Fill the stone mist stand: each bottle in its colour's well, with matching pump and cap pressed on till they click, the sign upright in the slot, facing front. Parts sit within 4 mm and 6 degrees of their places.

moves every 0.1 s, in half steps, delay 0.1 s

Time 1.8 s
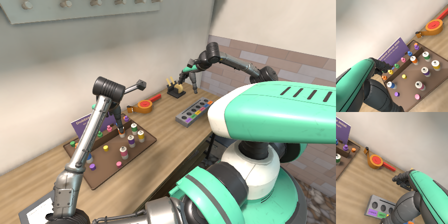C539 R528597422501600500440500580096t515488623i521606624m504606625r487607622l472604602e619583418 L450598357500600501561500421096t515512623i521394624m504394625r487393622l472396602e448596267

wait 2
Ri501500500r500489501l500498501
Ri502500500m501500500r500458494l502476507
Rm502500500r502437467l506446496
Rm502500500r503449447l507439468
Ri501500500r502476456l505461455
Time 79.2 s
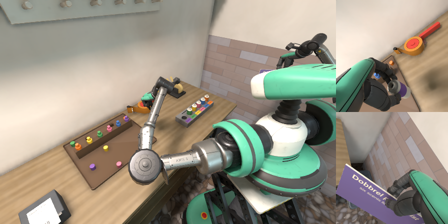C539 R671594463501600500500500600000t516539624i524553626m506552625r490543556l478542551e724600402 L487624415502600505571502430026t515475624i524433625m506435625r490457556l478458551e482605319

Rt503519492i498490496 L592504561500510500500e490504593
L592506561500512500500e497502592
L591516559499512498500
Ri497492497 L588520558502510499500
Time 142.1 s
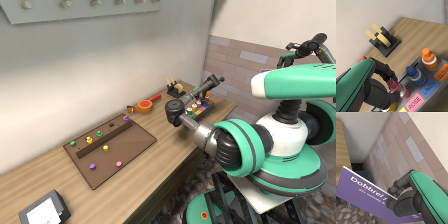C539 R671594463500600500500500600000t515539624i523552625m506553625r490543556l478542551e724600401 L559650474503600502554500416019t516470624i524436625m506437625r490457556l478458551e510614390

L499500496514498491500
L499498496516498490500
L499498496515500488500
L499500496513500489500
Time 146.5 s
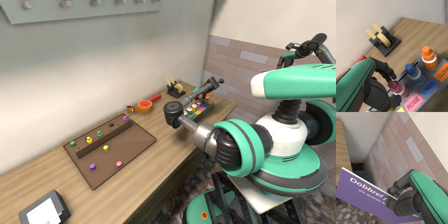C539 R671594463500600500500500600000t515539624i524552626m506553625r490543556l478542551e724600401 L559652473504600504555502416036t515479625i524428625m506428625r490460565l479461560e509615389

hold
Lt500494500i500504500m500505500
hold
Li500504500m500505500
Lt500495500i500504500m500505500
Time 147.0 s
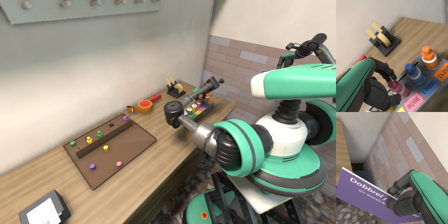C539 R671594463500600500500500600000t515539624i524552626m506553625r490543556l478542551e724600401 L559652473504600505555502416027t515474625i524432625m506432625r490460566l479461560e509615389

Lt500496500i500504500m500505500
Lt500495500i500504500m500505500
Lt500501500i500499500m500502500
Lt501491497i499504499m500503498r500500499l500500499
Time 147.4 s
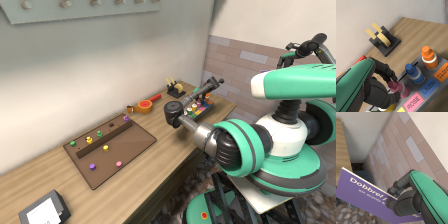C539 R671594463500600500500500600000t515539624i524552626m506553625r490543556l478542551e724600401 L559652473504600505555502416022t515472625i524434626m506437626r490460566l479461560e509615389

Lt502482494i499508497m500507496r500500497l500500497
Li499508498
Lt501485496i499508498r500500497
Lm499507498r500500497l501499498
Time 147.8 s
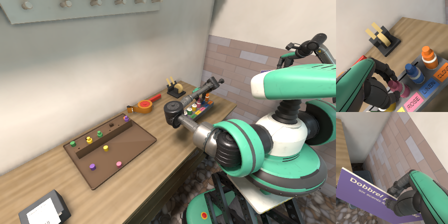C539 R671594463500600500500500600000t515539624i524552626m506553625r490543556l478542551e724600401 L559653473504600505555502416019t515470624i524434625m507437625r490460563l479461557e509615389

Ll501499498
Lr500500497l501499498
Lr500500497l500500498
hold
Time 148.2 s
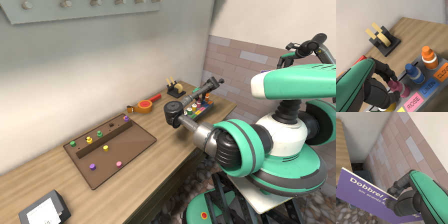C539 R671594463500600500500500600000t515539624i524552626m506553625r490543556l478542551e724600401 L559652473504600505555502416019t515470624i524434625m506437625r491460560l479460555e509615389

Lr499499497l500500498
L499502498
L500506500
L500512500r500499499l500499499
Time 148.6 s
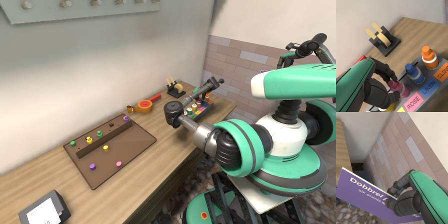C539 R671594463500600500500500600000t515539624i524552626m506553625r490543556l478542551e724600401 L559653473504600505555502416019t515470624i524434625m506437625r490459557l479460552e509616389

L500516500t501483494i499510497m500507497
L497518499t501481494i498511497m500508497r500498499l500499499
Lt502479492i498512496m500509496
L500514500
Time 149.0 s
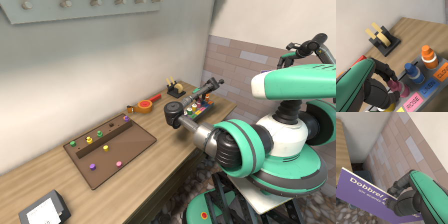C539 R671594463500600500500500600000t515539624i524552626m506553625r490543556l478542551e724600401 L558653473504600506555503416018t515470624i524435625m506438625r490458556l478458551e509616389

L500514500
hold
L499510498t501489498i499506499m500504499
L499502498t500500501i500500501m500500501
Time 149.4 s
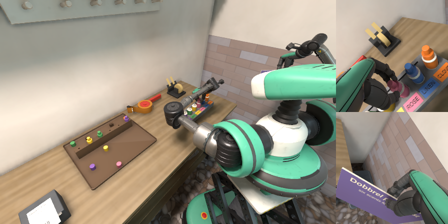C539 R671594463500600500500500600000t515539624i524552626m506553625r490543556l478542551e724600401 L559653473504600505555503416018t515470624i524435625m506438624r490457556l478458551e509616389

L500500500t500501500i500499500m500499500
Lt500501500i500498500m500499500
L500502500t500501499i500498499m500498499
Lt500502500i500498500m500498500
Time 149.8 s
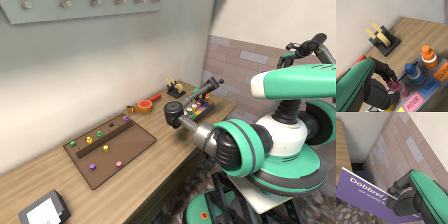C539 R671594463500600500500500600000t515539624i524552626m506553625r490543556l478542551e724600402 L558653473504600505555502416023t515472624i524433625m506436625r490457556l478458551e509616389

Lm500498500
L499484498t500505500i500495500m500494500r500501501l500501501
L497460499t500508500i500493500m500491500r500503503l500500503
L480444490501498502500m500492501r500502506l500501504
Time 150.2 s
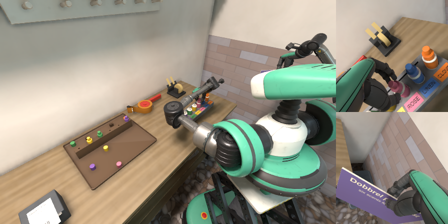C539 R671594463500600500500500600000t515539624i524552626m506553625r490543556l478542551e724600402 L558650473504600505555502416033t515477624i524428625m506430624r490459557l478459552e509615389

L450444473501496502500m500495501l501503504e465472472
L424452459500492500500r500500503l501502504
L410468451497490499500r500500502l501501504
L407480448497488499500r500500502
